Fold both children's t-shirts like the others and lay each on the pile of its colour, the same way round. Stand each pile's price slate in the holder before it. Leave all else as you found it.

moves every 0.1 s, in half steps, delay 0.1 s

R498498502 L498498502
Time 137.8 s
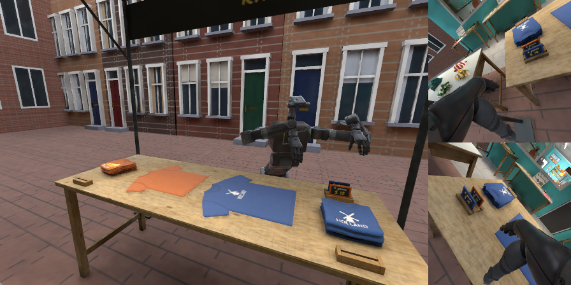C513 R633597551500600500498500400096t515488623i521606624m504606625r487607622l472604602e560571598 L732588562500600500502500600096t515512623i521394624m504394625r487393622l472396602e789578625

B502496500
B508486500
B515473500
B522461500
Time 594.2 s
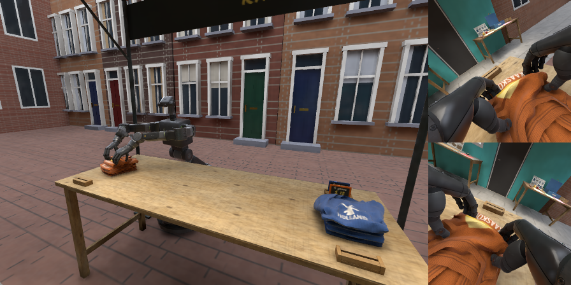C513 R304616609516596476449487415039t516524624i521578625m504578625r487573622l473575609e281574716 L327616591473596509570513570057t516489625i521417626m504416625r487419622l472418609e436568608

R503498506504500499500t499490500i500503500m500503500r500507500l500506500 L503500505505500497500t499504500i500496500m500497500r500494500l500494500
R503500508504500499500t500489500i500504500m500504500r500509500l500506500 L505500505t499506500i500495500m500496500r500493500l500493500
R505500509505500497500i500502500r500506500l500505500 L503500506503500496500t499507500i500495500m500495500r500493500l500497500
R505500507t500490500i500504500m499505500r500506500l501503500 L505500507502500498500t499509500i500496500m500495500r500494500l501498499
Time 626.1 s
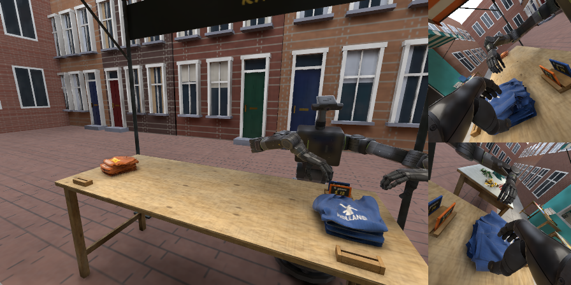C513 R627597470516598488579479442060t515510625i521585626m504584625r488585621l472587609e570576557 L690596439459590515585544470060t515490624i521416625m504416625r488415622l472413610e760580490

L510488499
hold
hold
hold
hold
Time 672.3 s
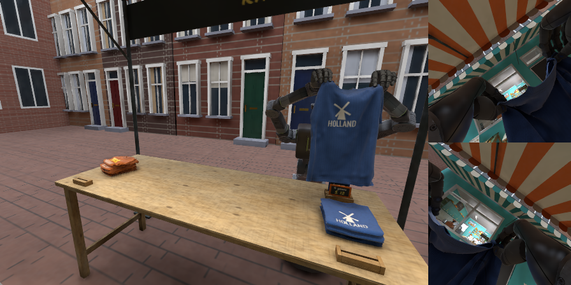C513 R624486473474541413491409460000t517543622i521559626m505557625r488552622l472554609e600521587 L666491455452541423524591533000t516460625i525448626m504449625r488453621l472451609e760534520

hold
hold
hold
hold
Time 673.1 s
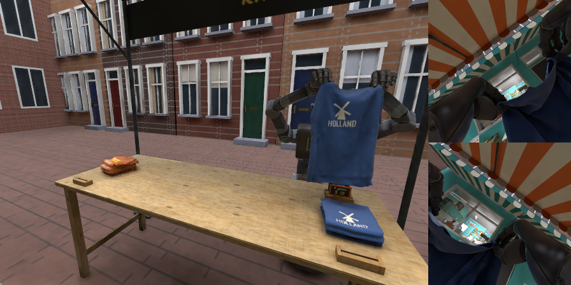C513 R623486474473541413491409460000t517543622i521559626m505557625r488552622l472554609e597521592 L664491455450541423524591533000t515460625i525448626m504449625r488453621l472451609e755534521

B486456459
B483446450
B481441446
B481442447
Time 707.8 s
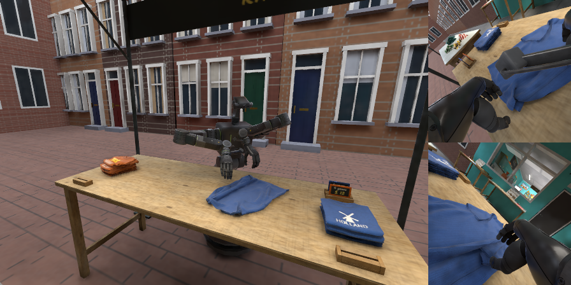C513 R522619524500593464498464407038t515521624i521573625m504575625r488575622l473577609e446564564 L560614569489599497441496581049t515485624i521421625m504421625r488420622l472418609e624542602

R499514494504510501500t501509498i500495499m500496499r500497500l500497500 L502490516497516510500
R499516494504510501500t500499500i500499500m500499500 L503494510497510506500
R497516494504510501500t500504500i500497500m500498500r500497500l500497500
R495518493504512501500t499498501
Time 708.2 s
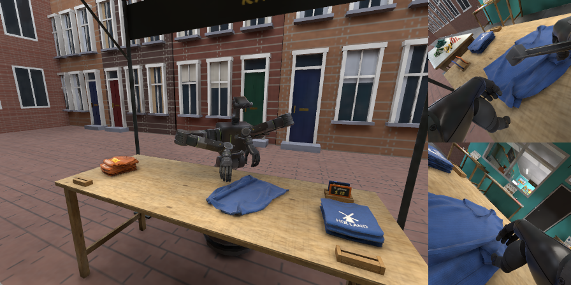C513 R521623523497594467492467406034t515523624i521571625m504573625r488572622l473574609e448565563 L560613570486599496446495584049t515485624i521421625m504421625r488420622l472418609e629542604

R497518492504512501500t500501500i500499500r500497500l500497500
R501518494502508500500t500508498i500496499m500497499
R501518496502506500500t500502500i500498500m500496500r500498500l500498500
R501516496500506500500t500503500i500498500m500499500e511502493
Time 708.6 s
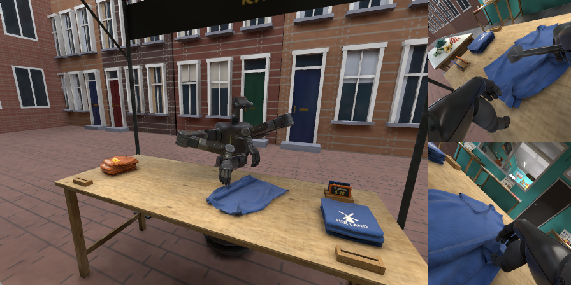C513 R521627521495595469486469406025t515529623i521567625m504570625r488569622l473571609e451567561 L560613570486599496446495584049t515485624i521421625m504421625r488420622l472418609e629542603

R501514496t500497501i500500501m500500501r500499500l500499500
R500512498500504500500t500500501m500500501r500496500l500496500
R500512500t500506499i500496499m500497500r500495500l500495500 L502498502
R500506498t500502500i500497500m500495500r500498500l500498500
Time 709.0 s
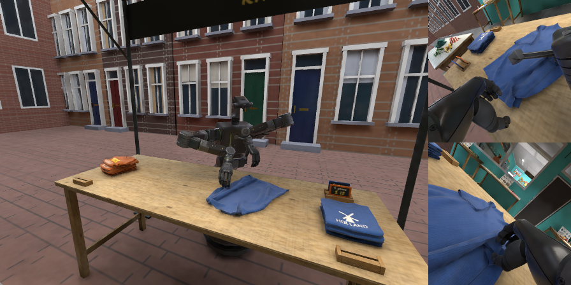C513 R521631520494595470483469406022t515530624i521565625m504568625r488565622l472567609e452568560 L560613570486599496446495584049t515485624i521421625m504421625r488420622l472418609e628542604

R501502496t500506499i500495499m500498499r500496500l500496500
R499500496t501511497i500493499m500497499
R499498496t502518494i500490497m500496498r500496500l500496500
R501500496i500492498m500495499r500497500l500497500
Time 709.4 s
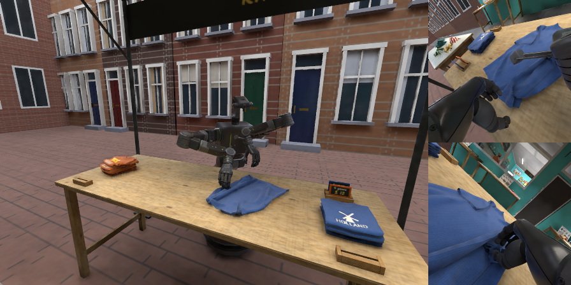C513 R520631519494595470483469406006t516540621i521559624m504564624r488562622l472564609e452568560 L560613570486599496446495584049t515485624i521421625m504421625r488420622l472418609e629542604

R500500498t501509497i500494498m500496499
R500500498r500498500l500498500
R499498496t500507498i499493498m500498500r500498500l500498500
R501500496m500498500l500498500
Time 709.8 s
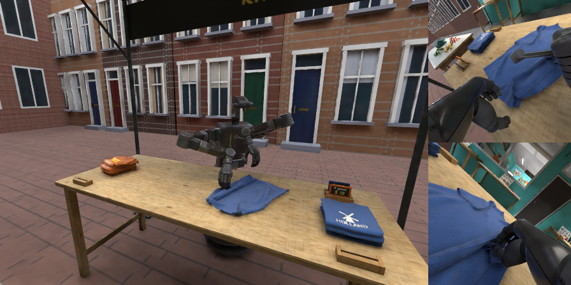C513 R520632517494595470483469406001t516543621i521559624m504560624r488559622l472561609e452569560 L560613570486599496446495584049t515485624i521421625m504421625r488420622l472418609e629542604

R501500496t501508498i499492498m500498500r500498500l500498500
R500500498t501508497i500491497m500497499r500498500l500498500
R498498498t501509497
R500498500i500490497r500498500l500498500
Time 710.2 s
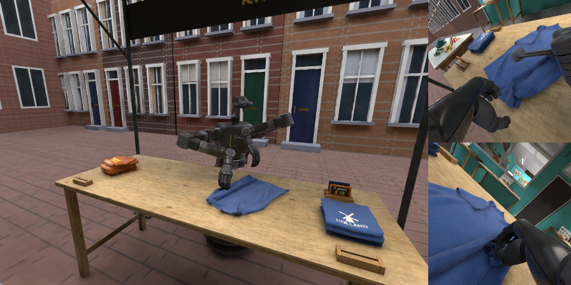C513 R520632516494595470483469406000t516544621i521558625m504558623r488557622l472559609e452569560 L560613570486599496446495584049t515485624i521421625m504421625r488420622l472418609e629542604

Rm500498500
R502498502t501509496i499490497
Rt501510496m500498500r500499500l500499500
Ri499489497m500498500r500499500
Rt501511496l500499500
Ri499489496m500498499r500498500
Rt501512495i499489496m500497499l500498500
Rt501513495
hold
Ri499488496r500499500
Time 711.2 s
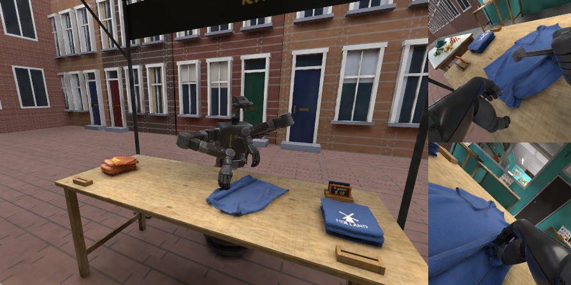C513 R520632516494595470483469406000t517544622i522558626m504556624r488553622l472555609e452569560 L560613570486599496446495584049t515485624i521421625m504421625r488420622l472418609e629542604

R504496503
Rm501497499l501499500
R504498503
Rr500499500
Rt501514494i498487495
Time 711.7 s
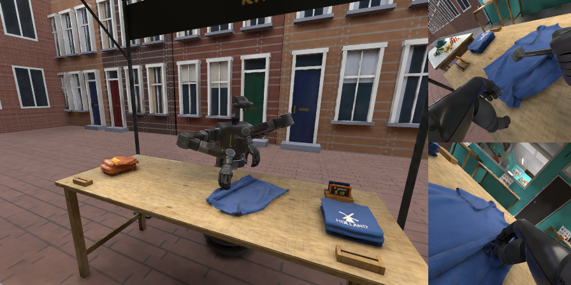C513 R520632516494595470483469406000t516543622i521557626m505555624r488551622l473554609e452569560 L560613570486599496446495584049t515485624i521421625m504421625r488420622l472418609e629542604

hold
R497492504500498500500
R491484507500494500500
R484478510500490500500
R478476513500488500500
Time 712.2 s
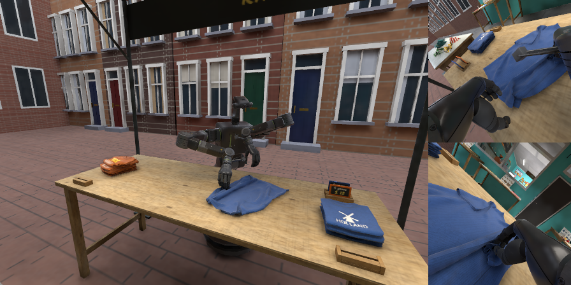C513 R519630517495595470487469406000t516543622i521557626m505555624r488551622l473554609e449568562 L560613570486599496446495584049t515485624i521421625m504421625r488420622l472418609e629542604

R476474515502486500500
R474476515502484500500
R472478514502482498500
R468482516502480498500
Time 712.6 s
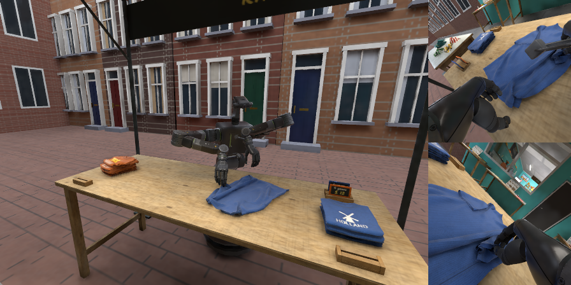C513 R513626520499596471497471404000t516543622i521557626m505555624r488551622l473554609e438568569 L560613570486599496446495584049t515485624i521421625m504421625r488420622l472418609e629542604

R465482517502480500500
R463484519502480500500
R463486521502480500500
R459488519502478500500
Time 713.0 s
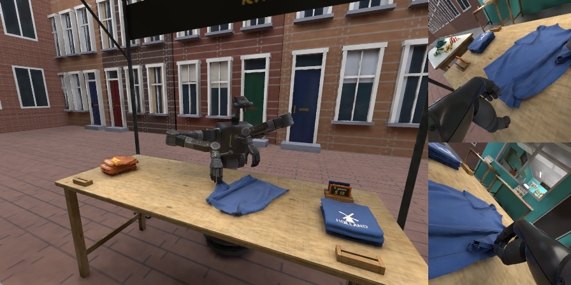C513 R506623523503596472511472405000t516543622i521557626m505555624r488551622l473554609e426570582 L560613570486599496446495584049t515485624i521421625m504421625r488420622l472418609e629542604

R459490519504478501500
R457492516504478501500
R457496516504478501500
R458498512502478500500
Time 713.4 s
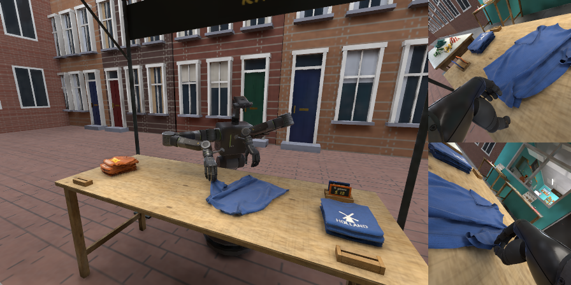C513 R496622527507597476528475407000t516543622i521557626m505555624r488551622l473554609e417575596 L560613570486599496446495584049t515485624i521421625m504421625r488420622l472418609e629542604

R458500510502478500500
R458504510504478503500
R458506510504478503500e486526555
R458508510504478503500e487526551
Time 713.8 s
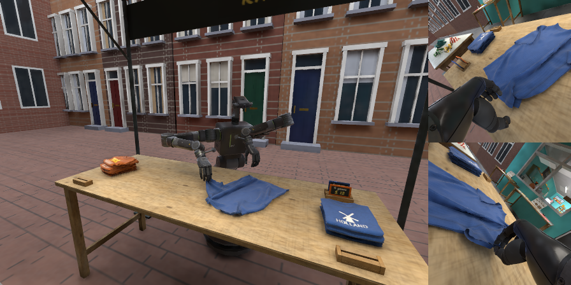C513 R488623528509597479540477411000t516543622i521557626m505555624r488551622l473554609e412579609 L560613570486599496446495584049t515485624i521421625m504421625r488420622l472418609e629542604

R460508509504478501500
R462510509504480501500
R462510509502482502500
R464512509502482502500
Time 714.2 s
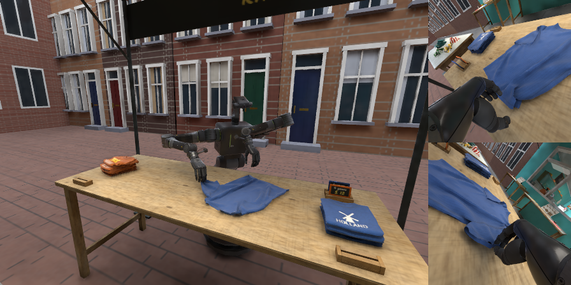C513 R479626530511598483554480418000t516543622i521558626m505555624r488551622l473554609e410582617 L560613570486599496446495584049t515485624i521421625m504421625r488420622l472418609e629542604

R466514509502482502500
R469514508502484502500
R471514506502486502500
R475514507504488503500
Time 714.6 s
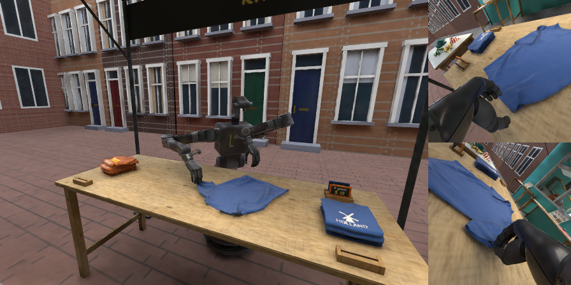C513 R473629531512598485562481424000t516543622i521558626m505555624r488551622l473554609e410583621 L560613570486599496446495584049t515485624i521421625m504421625r488420622l472418609e629542604

R481510505502492502500
hold
hold
R502498502
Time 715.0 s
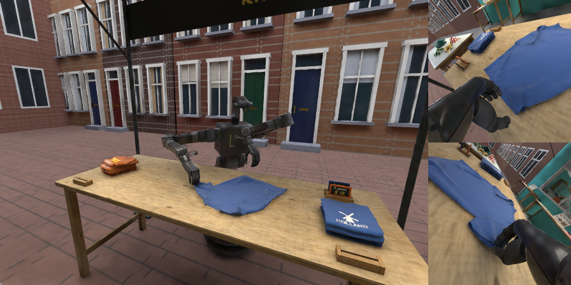C513 R471630532512598487565482426000t516543622i521558626m505555624r488551622l473554609e410584622 L560613570486599496446495584049t515485624i521421625m504421625r488420622l472418609e629542604

hold
L500500502r500501500
L488504498498500500500
L475510494496498497500t500499500r500501500l500501500
L465516491495498495500i500501500m500501500r500501500
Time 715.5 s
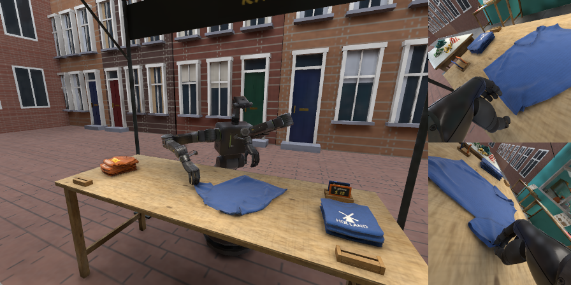C513 R471630532512598487565482426000t516543622i521558626m505555624r488551622l473554609e410584622 L557615569487599495445497584049t515485624i521421625m504421625r488421622l472419609e626542602

L459522490493496493500i500502500r500502500l500502500
L459524490491496493500t500495500e438524469
L459524490491496493500t500498500m500502500r500502500l500502500e442540470
L463526489491496493500t500495499i500502500e446548470
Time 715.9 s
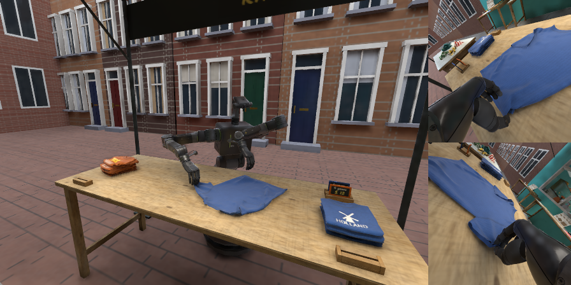C513 R471630532512598487565482426000t516543622i521558626m505555624r488551622l473554609e410584622 L548620567493599489443505582044t515482624i521423625m504423625r488423622l472421609e614547596

Re500504500 L465528489491496493500t500500499m500502500r500502500l500502500e445556472
L471530492489496490500t500497500r500501500l500501500e453558475
L475530492489496490500t500493500i500503500m500502500r500501500l500501500e454560479
L481526491489496492500t500499500i500501500m500501500e466554485
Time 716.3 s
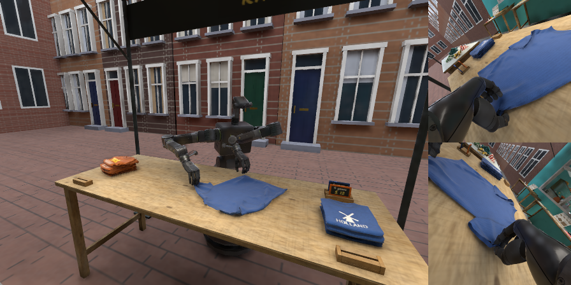C513 R471630532512598486565482426000t516543622i521558626m505555624r488551622l473554609e410584622 L543625564499599483442513580039t515479624i521425625m504424625r488424622l472422609e604558591

L487528494491498495500t500502500m500501500r500501500l500501500e475556488
L492528497491500495500e477546493
L495524495491500495500r500501500e478536495
L496520497493500495500e484530496
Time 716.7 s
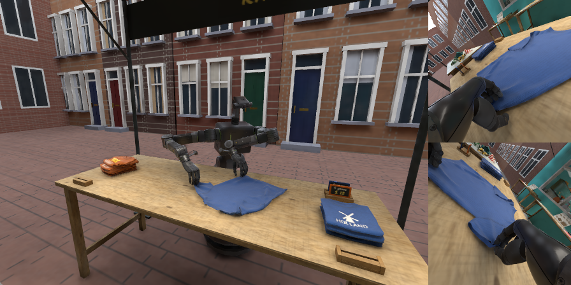C513 R471631532512598487565482426000t516543622i521558626m505555624r488551622l473554609e410584622 L541632562504597476442521578040t515480624i521425625m504425625r488425622l472423609e600568589

L498516498495500495500t500498500i500502500m500503500r500503500l500503500e488528496
L502510498i500501500m500501500r500505500l500506500e494524499
L504504499t501492499i500503500m500502500r500505500e502522500
L504502499t500497500i500503500m500504500e504520501
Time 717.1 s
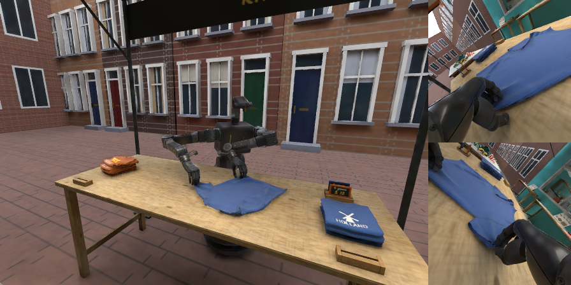C513 R471630532512598487565482426000t516543622i521558626m505555624r488551622l473554609e410584622 L541634562505597474442524578033t516476624i521428625m504427625r488430622l472428609e599573589

L506502497t500497500i500504500m500505500r500505500l500504500e506520499
L506500497t499499501i500504500m500505500e506520501
L507502495t499498501i500504500m500505500r500505500l500505500e506522501
L507502495t499497500i500504500m500505500r500504500e504520501
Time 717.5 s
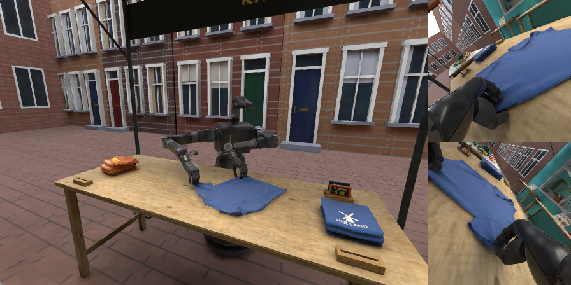C513 R471630532512598486565482426000t516543622i521558626m505555624r488551622l473554609e410584622 L542634561505597474442524578026t515474624i521433625m504434625r488435622l472433609e601577589

L506502497t500496500i500504500m500505500r500505500l500505500e504520501
L507502495t500496500i500504500m500505500r500504500e504520501
L507500495t500494500i500504500m500505500r500505500l500505500e504518503
L506498497t500496500i500504500m500505500r500504500l500504500e504518503
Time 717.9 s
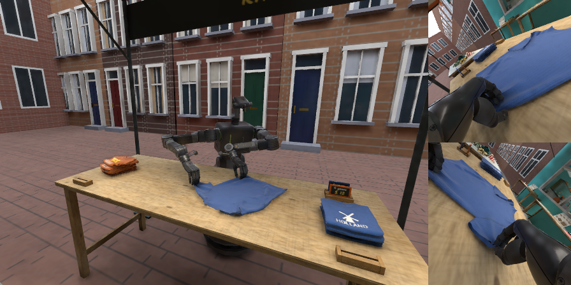C513 R471630532512598487565482426000t516543622i521558626m505555624r488551622l473554609e410584622 L542634560505597475442524578016t515469624i521437625m504439625r488439622l472437609e603581589

L506496497t500496500i500504500m500505500r500505500l501505500e504516503
L502496500t500496500i500504500m500505500r500506500l501506500e500518502
L500496502i500504500m500505500r500506500l500505500e496518501
L497498504t499496500i500504500m500505500r500506500l500505500
